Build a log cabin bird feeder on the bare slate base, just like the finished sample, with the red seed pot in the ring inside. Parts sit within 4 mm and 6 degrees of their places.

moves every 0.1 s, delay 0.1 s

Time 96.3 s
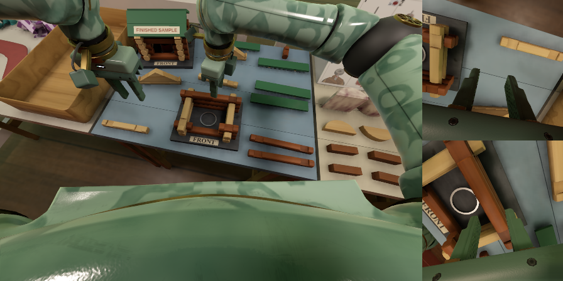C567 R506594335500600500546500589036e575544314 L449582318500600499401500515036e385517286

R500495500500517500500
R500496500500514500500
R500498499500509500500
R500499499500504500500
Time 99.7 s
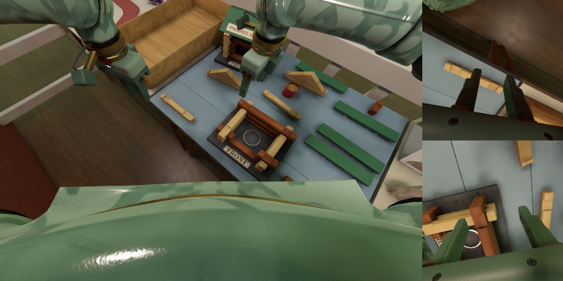C567 R537590335496600503566500575071e607542300 L452585321500600499414500551032e388521291

R556502499501501501500e539503466 L506507505500518500500
R556503499501502501500 L506507505500519500500
R556504500502502501500 L506507505500519500500
R556505499 L506507506500519499500
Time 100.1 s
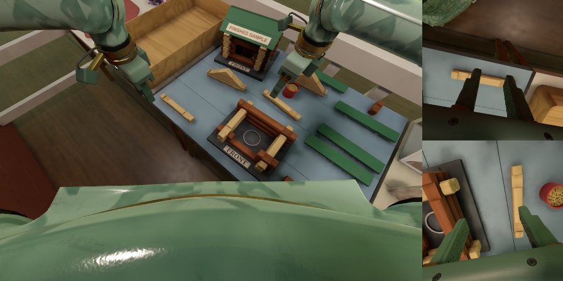C567 R561592334494600506568500573071e623544285 L455589323500600499432500573032e390525294

R555505499501501501500 L506508505500519499500
R554506499501502501500 L505508505501519500500
R555506499502502501500 L506508505501519500500
R556506500502502501500 L506508505500518500500
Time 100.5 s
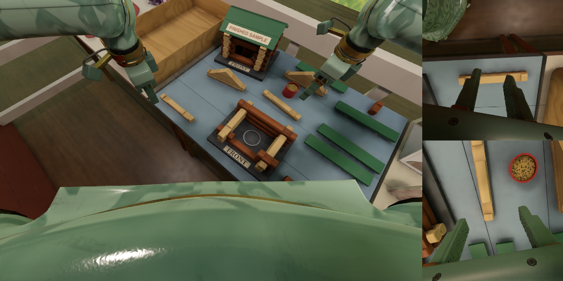C567 R585594334493599508569500572071e632543269 L457592326500600500455500589032e392530296

R555507500501502501500 L506508505500518500500
R555508499501502502500 L506508506501519500500
R555508499 L506508506501519500500
R556508499502501501500 L506508505500519500500
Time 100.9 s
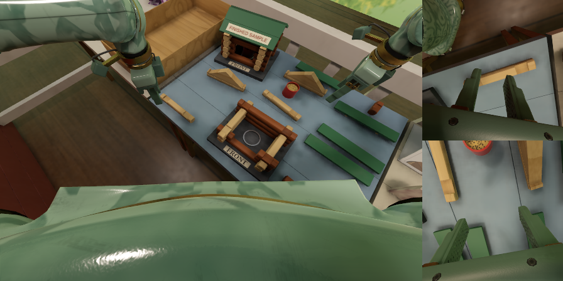C567 R609597334490599510571500570071e636540259 L460596328500600500481500598032e395534298

R555509500502502501500 L506508505500519500500
R555510500502502501500 L505509505500519500500
R555510500502502501500 L506509505500519500500
R554510500502501501500 L506509505501518499500
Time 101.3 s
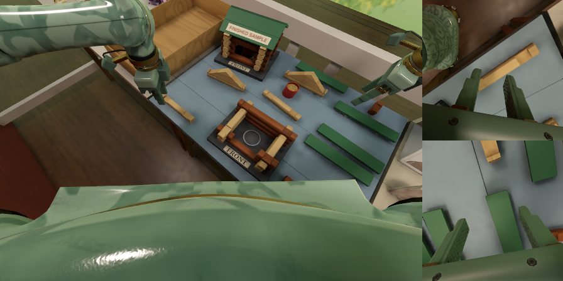C567 R635602334488598513573500569071e637540255 L463600331500600499512501599032e398538300

R554512500502501501500 L506509505501519499500
R552513500502502501500 L506509505500519500500
R544513500 L506509506500518500500
R533512500501501500500 L506510506501518500500
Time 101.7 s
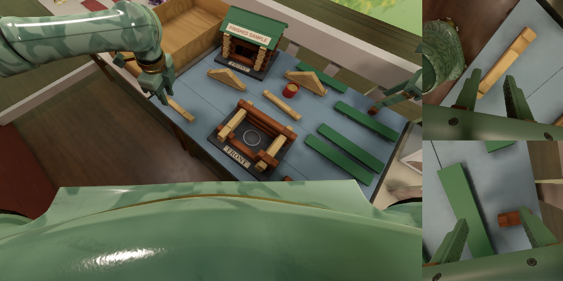C567 R657607334486598515574500567071e636543259 L465604333500600499539501592032e401543301

R518507500 L505510505501519500500
L505510505500519500500
L505509504500516500500
L504507503501512500500
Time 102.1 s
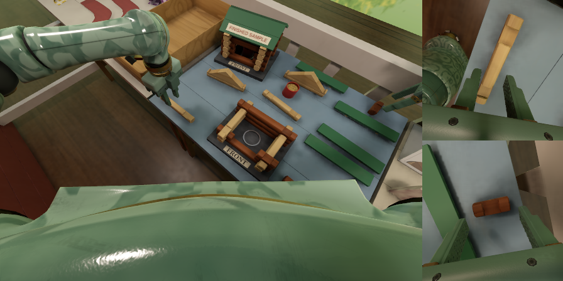C567 R662609333486598516574500567071e635545262 L467608335500600499560501580032e404547303

L502504502501506500500
L500501500500502500500
hold
hold
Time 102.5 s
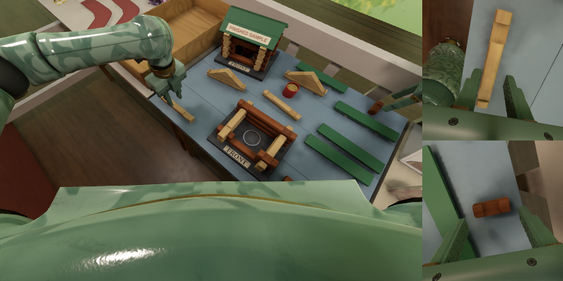C567 R661609334486598516574500567071e635545262 L468610336500600500567500574032e405548303

hold
hold
R500499500
R500499501
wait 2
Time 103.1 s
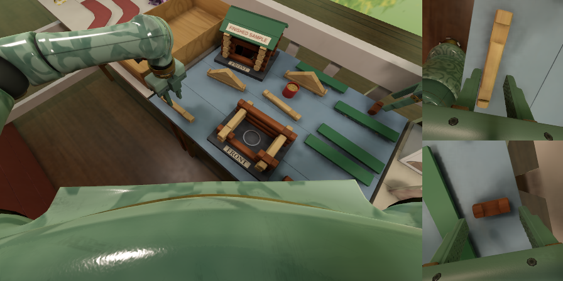C567 R661609334486598516574500567071e635545262 L468610336500600500567500575032e405548303

hold
R498511500500501500500
R495521501
R495524502
R497520503
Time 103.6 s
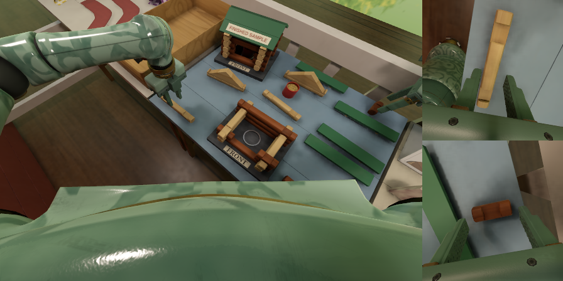C567 R660615334486598515575500566071e634547264 L468610336500600500567500575032e405548303

R498514502
R499507501500501500500
R499502500
hold
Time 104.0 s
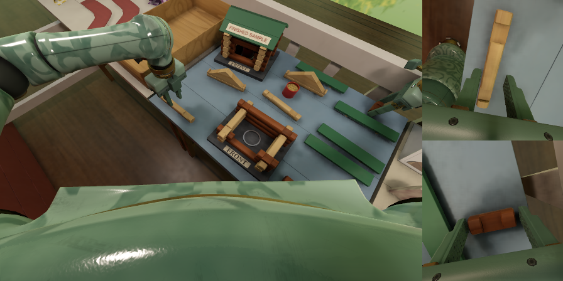C567 R659620335486598516575500566071e633549265 L468609336500600500567500575032e404548303

hold
R500500499500500500460
R500500499500500500460
R500499500500500500460
